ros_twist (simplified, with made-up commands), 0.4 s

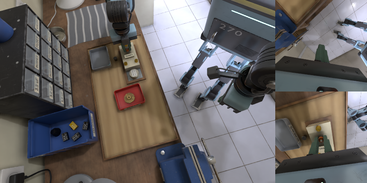R 386 -410 964, 1 0 -100, -80 61 -1, 17. L 426 55 1085, 0 0 -100, -100 -4 0, 0. Base. Camera 670 -50 1532, -22 -28 -93, -61 78 -9

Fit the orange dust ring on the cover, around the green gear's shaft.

right_twist: {linear: {x: 0.000, y: 0.000, z: -0.015}, angular: {x: 0.00, y: 0.00, z: 0.00}}
right_gripper: {position: 0.011}
left_twist: {linear: {x: 0.000, y: 0.000, z: 0.000}, angular: {x: 0.00, y: 0.00, z: 0.00}}
left_gripper: {position: 0.000}
cmd_vel: {linear: {x: 0.000, y: 0.000}, angular: {z: 0.000}}
